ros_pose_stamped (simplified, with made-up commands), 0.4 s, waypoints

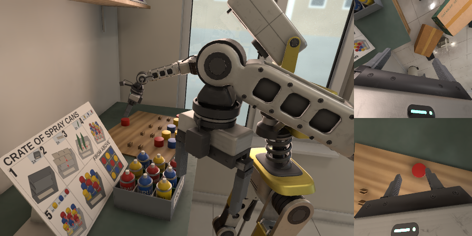R 569 -508 92, 41 0 -91, -2 -100 -1, 63. L 386 395 308, 0 0 -100, -57 82 0, 110. Base. Camera 496 709 566, -15 -91 -38, -99 14 6
right_pose: {position: {x: 0.5686, y: -0.5077, z: 0.0921}, orientation: {x: -0.978, y: 0.009, z: -0.209, w: 0.003}}
right_gripper: {position: 0.0627}
left_pose: {position: {x: 0.3857, y: 0.3946, z: 0.3085}, orientation: {x: -0.296, y: 0.955, z: 0.000, w: 0.001}}
left_gripper: {position: 0.1100}
base: {forward: 0.0000, left: 0.0000, turn_left: 0.000}

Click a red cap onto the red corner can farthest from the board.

right_pose: {position: {x: 0.5764, y: -0.5253, z: 0.0733}, orientation: {x: -0.977, y: 0.011, z: -0.213, w: -0.001}}
left_pose: {position: {x: 0.3859, y: 0.3944, z: 0.3083}, orientation: {x: -0.296, y: 0.955, z: 0.000, w: 0.001}}
